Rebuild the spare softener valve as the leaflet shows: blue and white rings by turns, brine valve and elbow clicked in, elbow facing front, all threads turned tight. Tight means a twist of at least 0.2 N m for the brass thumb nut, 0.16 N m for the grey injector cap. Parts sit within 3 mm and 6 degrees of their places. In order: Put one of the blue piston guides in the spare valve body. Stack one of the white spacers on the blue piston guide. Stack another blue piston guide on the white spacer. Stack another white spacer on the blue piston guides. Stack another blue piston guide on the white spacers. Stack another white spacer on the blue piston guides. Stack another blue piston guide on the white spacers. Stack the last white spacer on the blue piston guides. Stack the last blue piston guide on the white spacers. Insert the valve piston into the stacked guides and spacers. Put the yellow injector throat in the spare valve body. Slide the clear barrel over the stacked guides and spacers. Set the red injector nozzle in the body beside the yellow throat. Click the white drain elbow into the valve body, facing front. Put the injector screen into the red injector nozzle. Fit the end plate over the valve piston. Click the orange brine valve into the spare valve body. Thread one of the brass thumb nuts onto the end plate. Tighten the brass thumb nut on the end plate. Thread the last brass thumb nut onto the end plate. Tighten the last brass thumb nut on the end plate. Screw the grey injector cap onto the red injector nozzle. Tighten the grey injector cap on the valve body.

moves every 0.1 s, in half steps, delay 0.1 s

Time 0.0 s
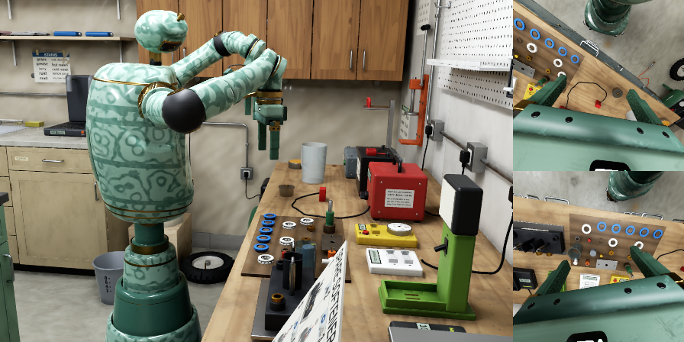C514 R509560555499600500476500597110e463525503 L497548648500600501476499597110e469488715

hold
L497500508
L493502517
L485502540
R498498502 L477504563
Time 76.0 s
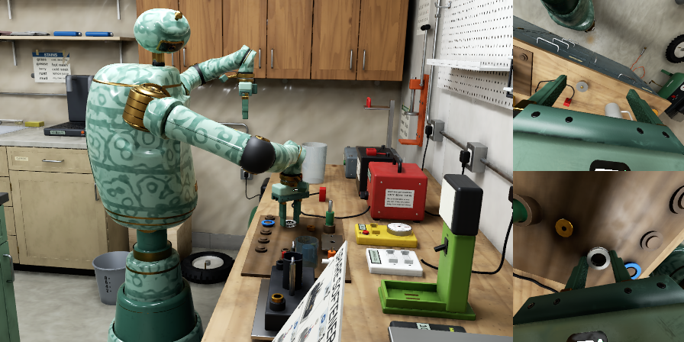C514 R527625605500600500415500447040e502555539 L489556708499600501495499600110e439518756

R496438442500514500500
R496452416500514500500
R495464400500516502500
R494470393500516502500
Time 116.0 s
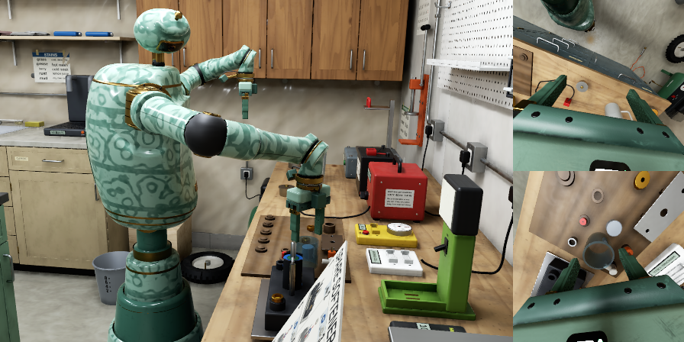C514 R534610536499600500577500564072e476536496 L489556708500600501495499600110e439518756

R498542500500500500497
R498534500
R500520502
R500508500
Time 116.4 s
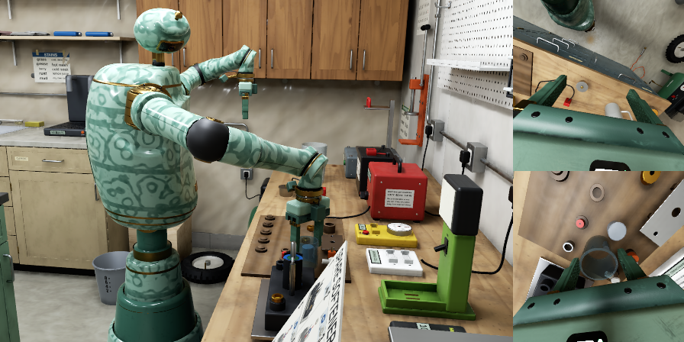C514 R534617536499600500577501564068e477539497 L489556708499600501495499600110e439518756

R500502500
hold
R498500500500500500485
hold
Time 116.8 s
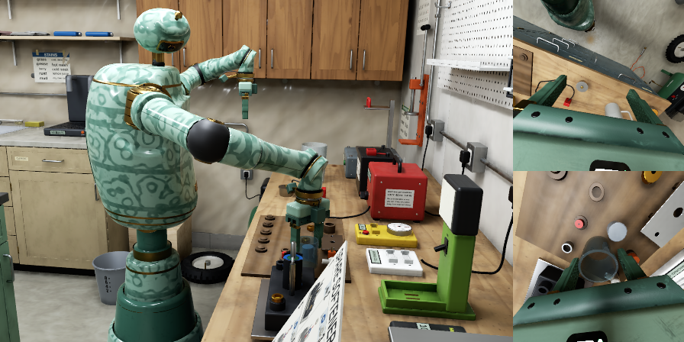C514 R534618536499600500577500564068e477540498 L489556708500600501495499600110e439518756

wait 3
R500500500500500500490
hold
hold
R500486500
R498470500
R497444493
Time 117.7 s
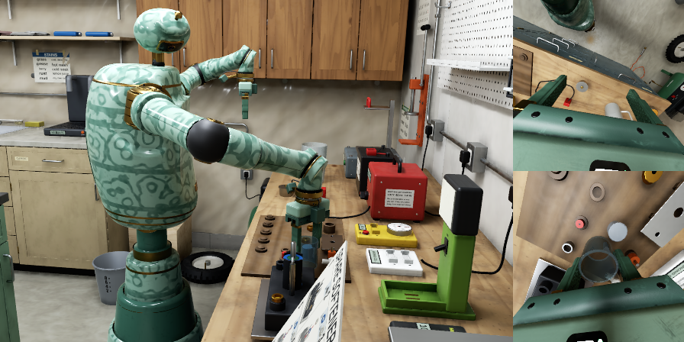C514 R534617536499600500577501564059e477540497 L489556708500600501495499600110e439518756

R494422485
R491408468
R486408449
R482418430
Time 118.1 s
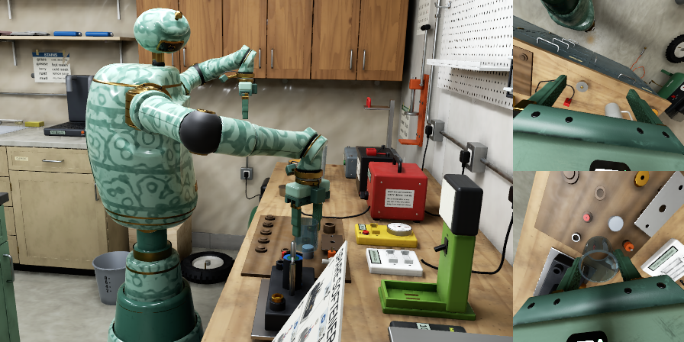C514 R533603533500600500577500564059e473534494 L489556708499600501495499600110e439518756

R477430419
R476436413
R475440408
R476440406
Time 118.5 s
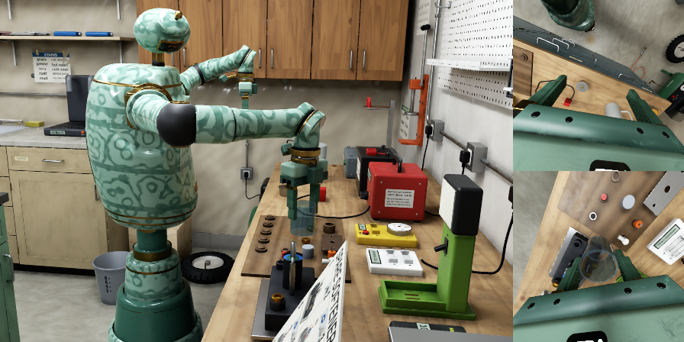C514 R529587517500600501577500564059e462530488 L489556708500600501495499600110e439518756

R475442408498500500500
R478452415
R480468426
R486498443
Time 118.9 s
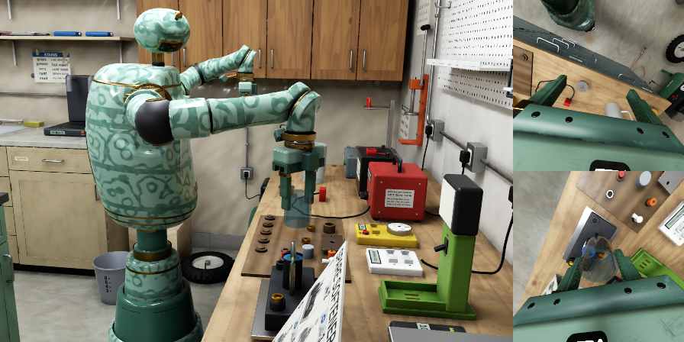C514 R524576498500600500577500564059e453528485 L489556708500600501495499600110e439518756

R490524462
R495536481
R499530494
R500518500
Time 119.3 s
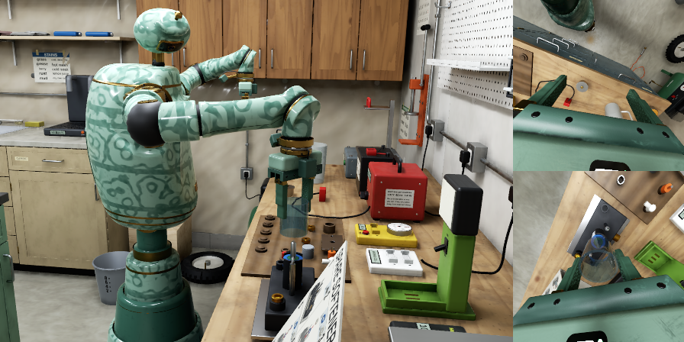C514 R522579489499600500577501564059e450529484 L489556708500600501495499600110e439518756

hold
hold
hold
R498510500
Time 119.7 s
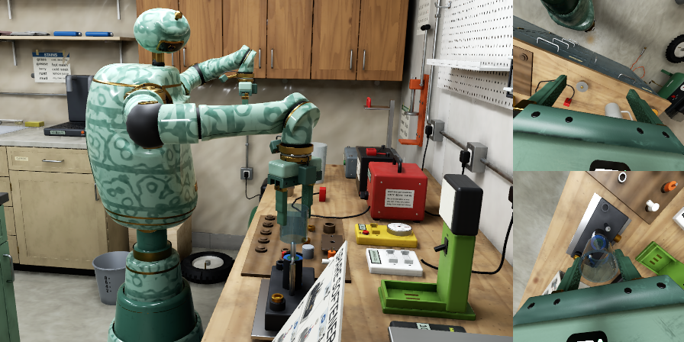C514 R522581489500600500577500564059e450530484 L489556708500600501495499600110e439518756

R498522500
R500534500
R500540500
R500538500
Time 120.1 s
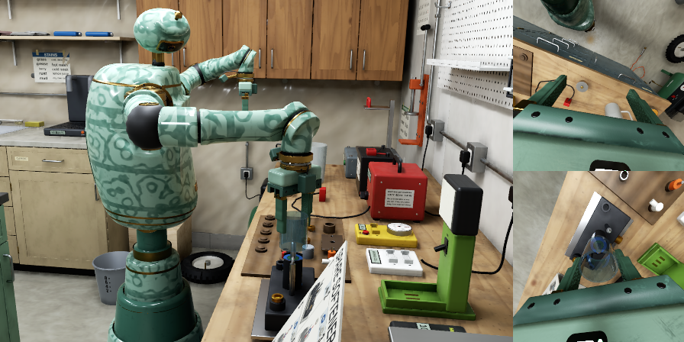C514 R522587489499600500577501564059e450530484 L489556708500600501495499600110e439518756

R500530500500500500500
R500530500
R498536500
R498546500
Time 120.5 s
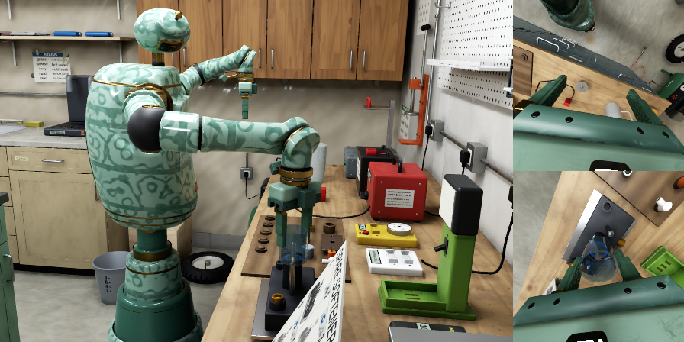C514 R522594489499600500577501564059e450532484 L489556708500600501495499600110e439518756

R500552500
R500550500
R500542500
R498528500
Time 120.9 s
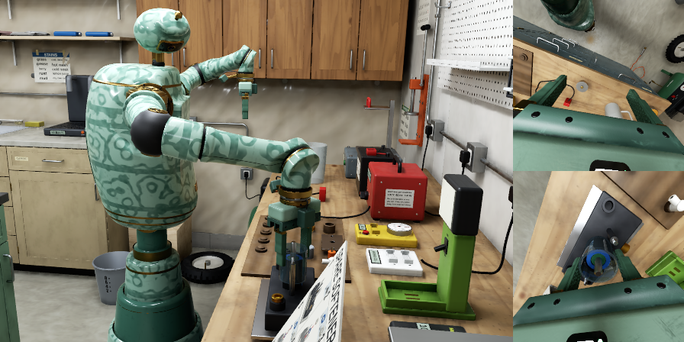C514 R522605489499600500577501564059e452533484 L489556708500600501495499600110e439518756

R498514502
R498506500
R500502500
hold
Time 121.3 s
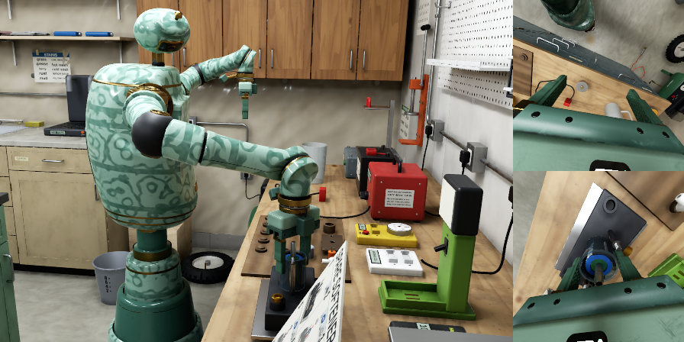C514 R521608489499600500577500564059e452534484 L489556708500600501495499600110e439518756

hold
R500500500500500500510
hold
hold
hold
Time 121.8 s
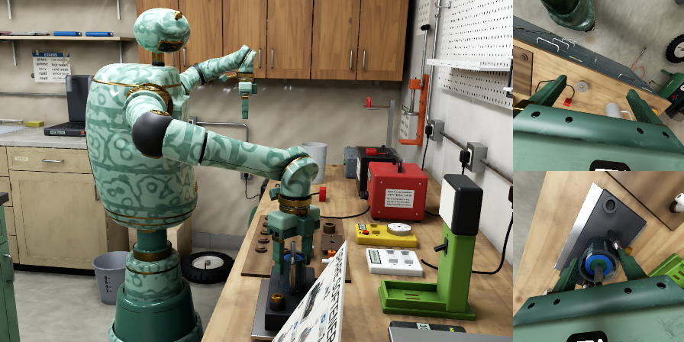C514 R522608489499600500577501564069e452534484 L489556708499600501495499600110e439518756

R500492500
R500480500
R498456500500498500497
R498432502500494500497
R498418510500486500494
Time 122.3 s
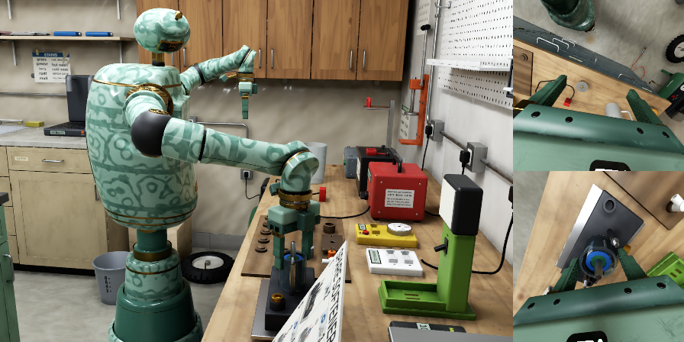C514 R522604489499600500576501565068e451533484 L489556708499600501495499600110e439518756

R498418522500476500500
R499434540500468500494
R499462563500464502500e510488500
R498494583502464502494e518490503
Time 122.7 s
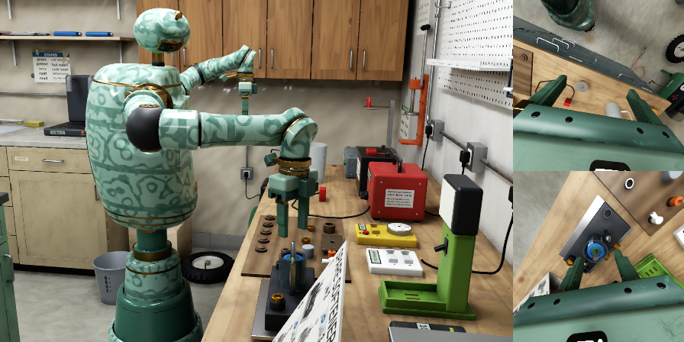C514 R521588494500600500565500576056e450531484 L489556708500600501495499600110e439518756

R498520595502466500500
R499534601500468500495
R498538605500468500500
R498538605502468500495
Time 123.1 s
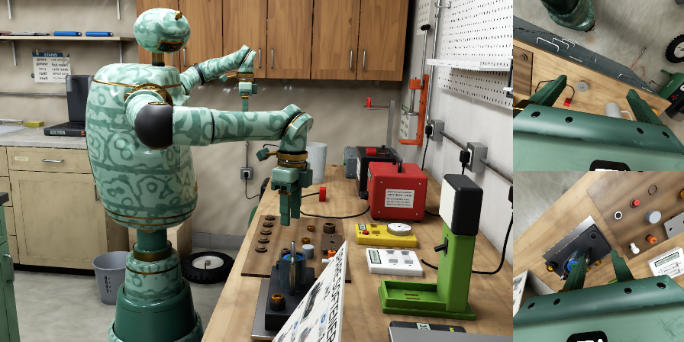C514 R521590513500600500544500590045e455530485 L489556708499600501495499600110e439518756

R498540603502468500500
R497550597502468500494
R497564587502466500500
R499576567502466500495
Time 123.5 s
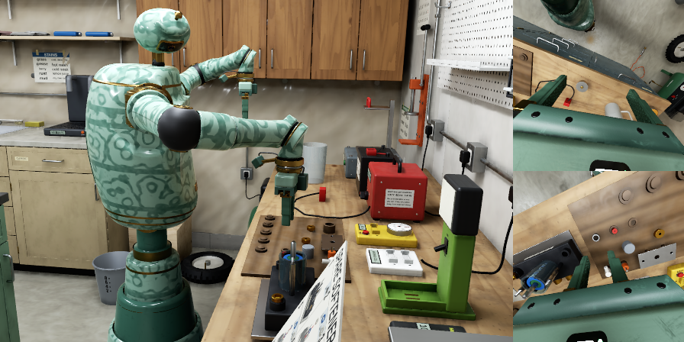C514 R521599534499600500522500598034e465533490 L489556708500600501495499600110e439518756

R501584543500468500500
R500576522500474498500
R499554508502484498500
R500530498
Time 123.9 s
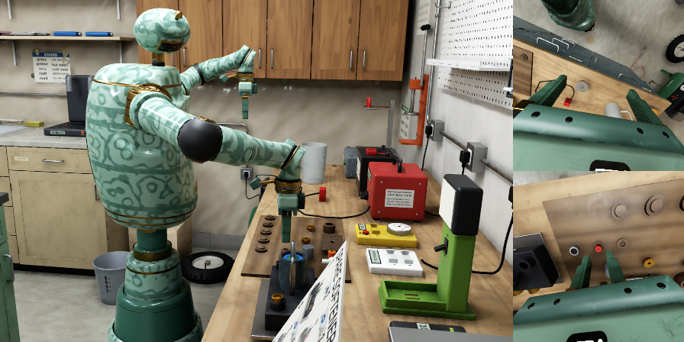C514 R521616545499600500499500600029e473540495 L489556708500600501495499600110e439518756

R500512498500498498500
hold
hold
hold
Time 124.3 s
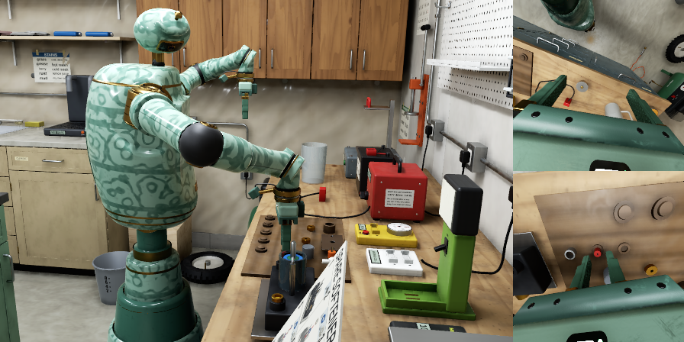C514 R521620545499600501496499600029e473541495 L489556708500600501495499600110e439518756

R498512498500500500497
R497526495498500502494
R496528497
R498522500
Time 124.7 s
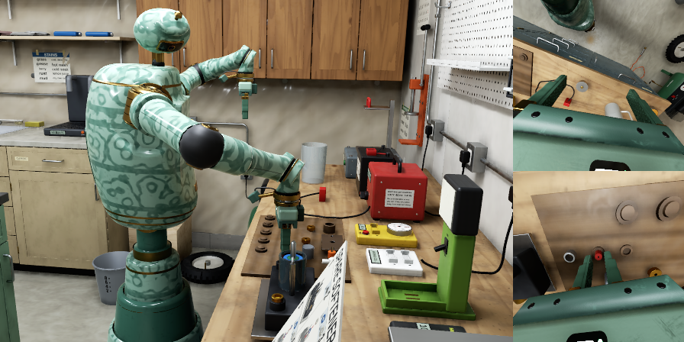C514 R520623544499600500496500600023e474542495 L489556708500600501495499600110e439518756

R498512500
hold
hold
R500500500500500500486
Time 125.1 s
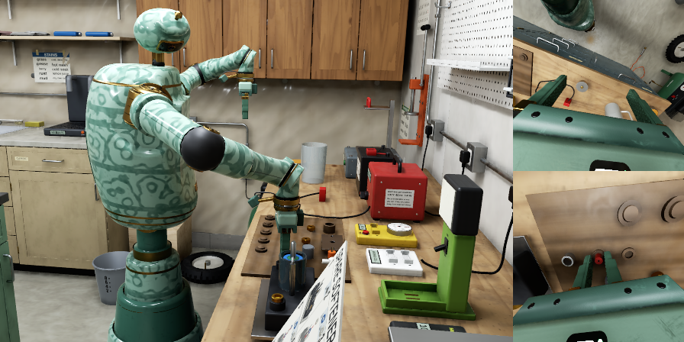C514 R520626544499600500496500600023e474544496 L489556708500600501495499600110e439518756

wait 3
R500500500500500500495
hold
hold
R498488500
R498474500
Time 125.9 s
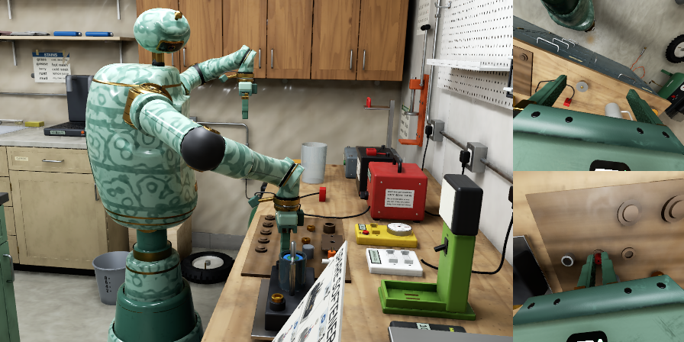C514 R520626545499600500496500600013e474544496 L489556708500600501495499600110e439518756

R498448498
R499424494
R497410479
R497408461
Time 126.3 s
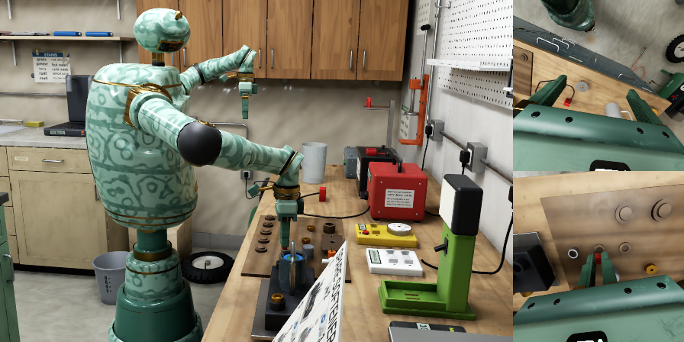C514 R520615544499600500496500600013e472540494 L489556708499600501495499600110e439518756

R494420438
R492436419
R490456405
R491468399
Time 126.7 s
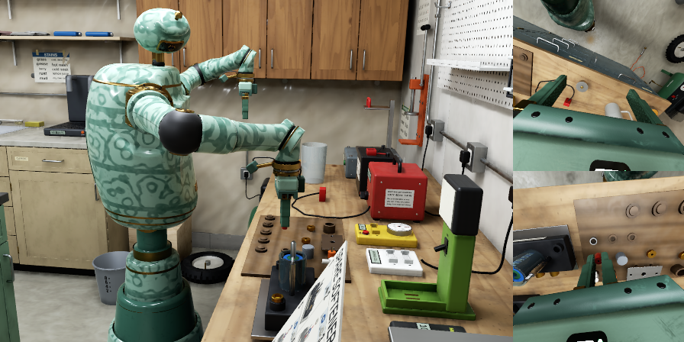C514 R519599532499600500496500600013e463533488 L489556708500600501495499600110e439518756

R489476397
R490478395
R490480395
R489480397
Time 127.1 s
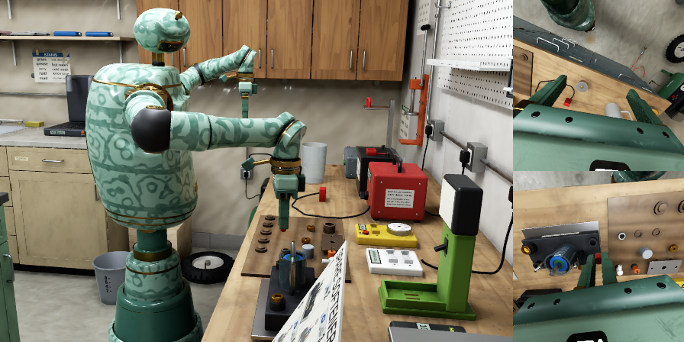C514 R517593510499600500496500600013e451532484 L489556708500600501495499600110e438518756

R489480397
R489478397
R489480397
R491488399
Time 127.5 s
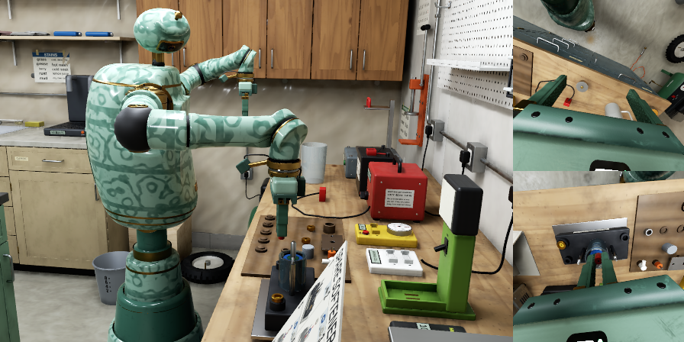C514 R515589488499600500496500600013e444531482 L489556708500600501495499600110e438518756

R491506409
R493528426
R495550448
R499564469
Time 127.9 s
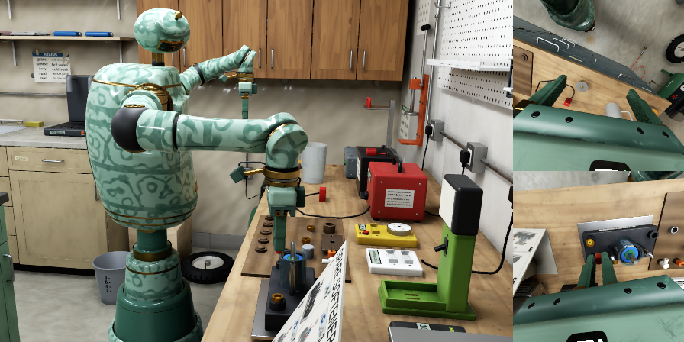C514 R513590469499600500496500600013e443531482 L489556708500600501495499600110e438518756

R500556488
R500538498
R500518502
R500506502
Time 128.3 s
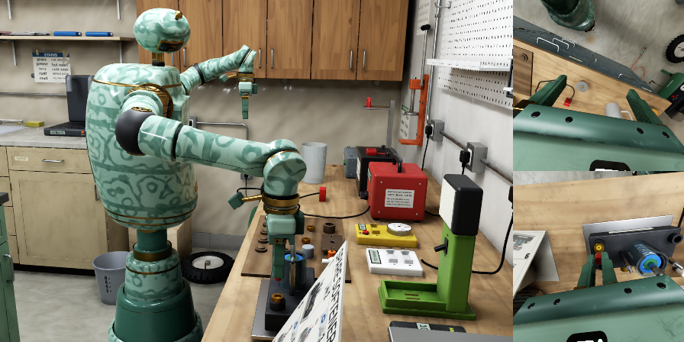C514 R513601465499600500496500600013e445533483 L489556708500600501495499600110e439518756

hold
hold
R500514500500500498500
R500526500
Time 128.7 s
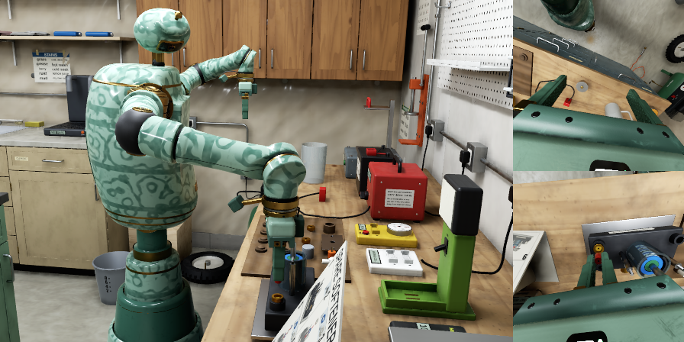C514 R513602465499600500496500600013e445533483 L489556708500600501495499600110e439518756

R500534500
R500534500
R500526502
R500516502
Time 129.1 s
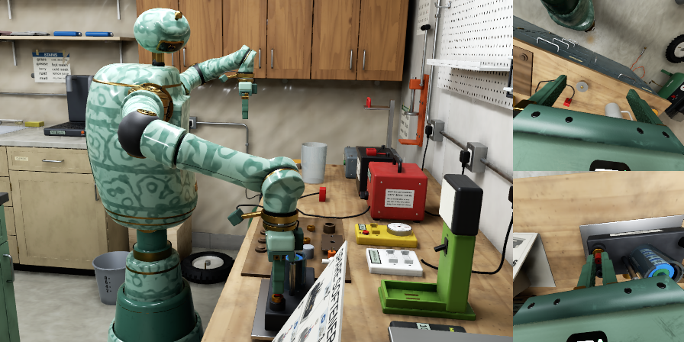C514 R513609465499600500496500600013e446534483 L489556708500600501495499600110e439518756

R498508500
R498502500
hold
hold
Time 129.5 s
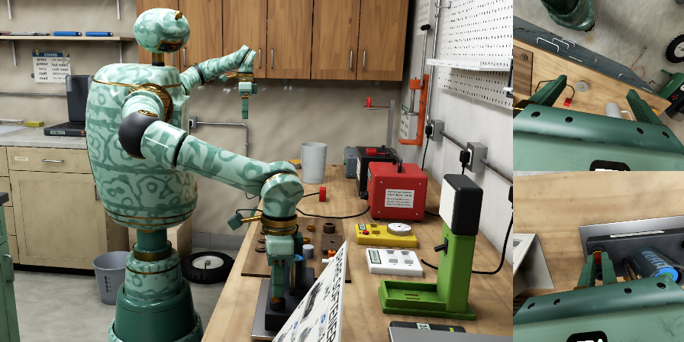C514 R513610465500600500496500600013e446534483 L489556708500600501495499600110e439518756

R500500500502500500510
hold
hold
hold
R500494500
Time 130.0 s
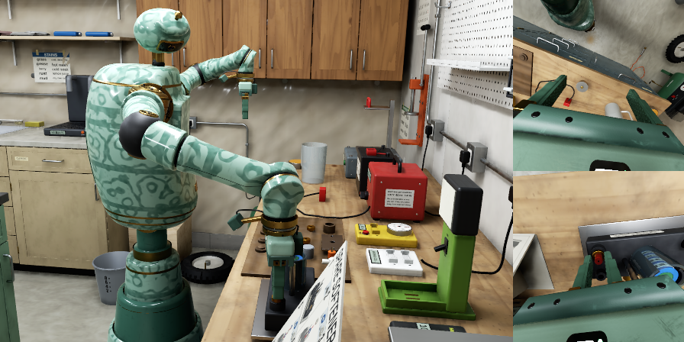C514 R513611465499600500496499600023e446534483 L489556708500600501495499600110e439518756

R500482500
R500462500
R500436502500502500500
R501418508500504500503
